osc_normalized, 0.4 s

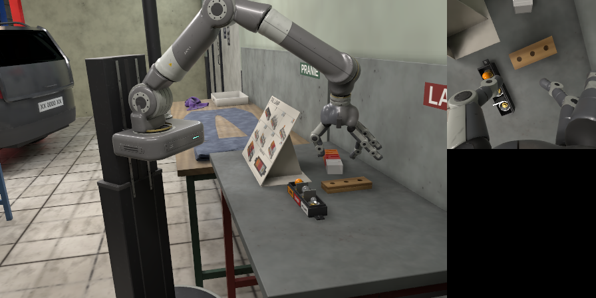R 622 257 154, -12 23 -97, 94 33 -4, 75, tips 0 -50 175, 30 124 158, 0 48 178, -30 123 159. Base. Camera 1048 -925 533, -58 77 -28, 81 58 -6

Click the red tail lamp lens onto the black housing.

[-0.133, 0.632, -0.010, 0.249, 0.039, 0.082, 0.01, 0.000, 0.000, 0.000, 0.000, 0.000, 0.000, 0.000, 0.000, 0.000, 0.000, 0.005, -0.007, 0.000, 0.000, 0.000]
